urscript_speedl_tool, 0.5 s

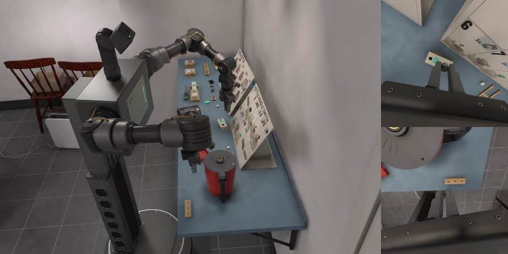R -61 1008 1015, 0 100 0, 22 0 -97, 8. L 137 1096 1585, 0 100 0, 41 0 -91, 16. Base. Camera 1219, -5 61 79, 100 7 0

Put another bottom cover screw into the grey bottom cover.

speedl(in_tool([0.109, -0.074, -0.077, 0.00, 0.00, -1.68]), a=5) # right
rq_move(240) # right
speedl(in_tool([0.000, 0.000, 0.000, 0.00, 0.00, 0.00]), a=5) # left
rq_move(235) # left
set_base([0.000, 0.000, 0.000])
